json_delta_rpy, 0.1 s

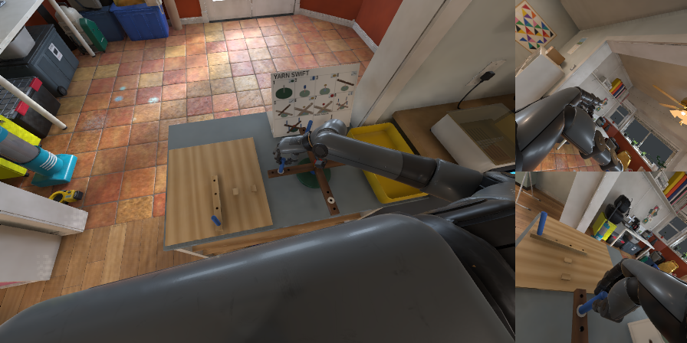R 457 -201 164, 3 6 -100, 53 84 7, 8, tips 17 35 123, 25 58 124, 6 59 124, -14 43 57. L 436 460 773, 99 -13 1, -13 -96 -24, 96, tips 17 13 122, 29 -106 123, 6 -107 125, -18 -107 121. Base. Head -13 62. Camera 113 -15 777, 46 -11 -88, -23 -97 0

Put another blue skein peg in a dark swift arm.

{"right": {"position": {"x": 0.3, "y": -0.1, "z": -0.4}, "grip": 0.00, "thumb": {"thumb_x": -1.1, "thumb_y": -9.8, "thumb_z": 4.8}, "index": {"index_x": 0.5, "index_y": 5.1, "index_z": 2.3}, "middle": {"middle_x": 0.0, "middle_y": 5.0, "middle_z": 2.5}}}
